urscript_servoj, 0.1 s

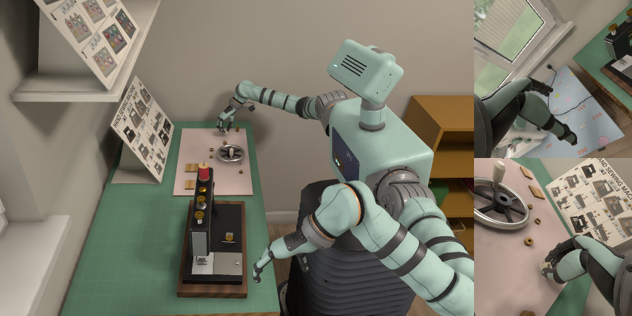R joints -4 58 34 73 108 -84 -28, 363 -646 41, 0 0 -100, 97 26 0, 10, tips 13 28 104, 20 50 105, 6 50 105. L joints 14 93 31 125 122 -106 74, 413 361 343, 0 0 -100, -100 0 0, 81, tips 13 10 103, 18 -89 104, 3 -90 105. Torso joints 189. Base. Camera 604 809 966, -16 -79 -59, -98 18 3
servoj([-0.0702, 1.0065, 0.5925, 1.2725, 1.8880, -1.4584, -0.4915]) # right
rq_move(224) # right
set_thumb([0.013, 0.028, 0.104]) # right
set_index([0.020, 0.050, 0.105]) # right
set_middle([0.006, 0.050, 0.105]) # right
servoj([0.2510, 1.6293, 0.5399, 2.1859, 2.1243, -1.8489, 1.2912]) # left
rq_move(0) # left
set_thumb([0.013, 0.010, 0.103]) # left
set_index([0.018, -0.089, 0.104]) # left
set_middle([0.003, -0.090, 0.105]) # left
set_torso([0.189])
set_base([0.000, 0.000, 0.0000])

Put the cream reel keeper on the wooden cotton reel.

servoj([-0.1304, 1.0229, 0.6062, 1.4605, 1.8788, -1.4580, -0.3225]) # right
rq_move(255) # right
set_thumb([0.013, 0.032, 0.103]) # right
set_middle([0.006, 0.047, 0.104]) # right
servoj([0.2517, 1.6321, 0.5469, 2.1833, 2.1314, -1.8531, 1.2923]) # left
set_torso([0.188])
set_base([0.000, 0.000, 0.0002])
